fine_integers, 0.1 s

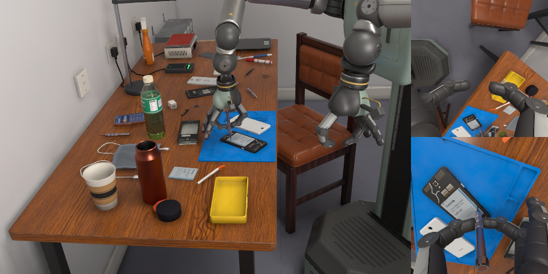R 541 -177 66, -1 -2 -100, 98 -19 -1, 5, tips 0 -13 129, 23 81 144, 0 10 131, -23 81 144. L 473 287 217, 18 1 -98, 98 -2 18, 26, tips 0 23 129, 23 -102 129, 0 -21 131, -23 -102 129. Base. Camera 1066 996 770, -30 -81 -49, -92 39 -8
54124,-17660,6611,24122,19999,-305,503,0,-1295,12891,2303,8101,14427,0,978,13062,-2303,8101,14427,47325,28720,21699,21482,21090,2073,2612,0,2308,12910,2303,-10236,12906,0,-2074,13113,-2303,-10232,12927,0,0,0

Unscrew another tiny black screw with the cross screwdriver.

54020,-17635,6241,24068,20055,-302,0,0,784,11289,2303,8152,14386,0,-2328,9852,-2303,8152,14387,47328,28718,21702,21481,21089,2071,2654,0,2361,12916,2303,-10206,12906,0,-2085,13104,-2303,-10236,12925,5,1,1
